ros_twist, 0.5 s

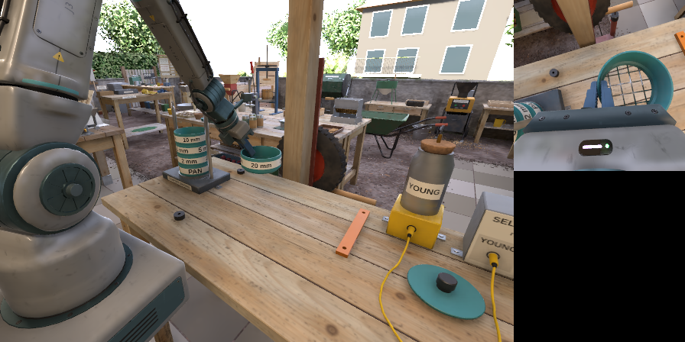R 573 -5 165, 55 -19 -81, -34 -94 -1, 6. Base. Camera -32 -388 408, 79 46 -40, 50 -86 -1

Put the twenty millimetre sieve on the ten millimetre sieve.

twist: {linear: {x: -0.090, y: 0.206, z: 0.098}, angular: {x: 0.00, y: -0.01, z: 0.45}}
gripper: {position: 0.000}
cmd_vel: {linear: {x: 0.000, y: 0.000}, angular: {z: 0.000}}
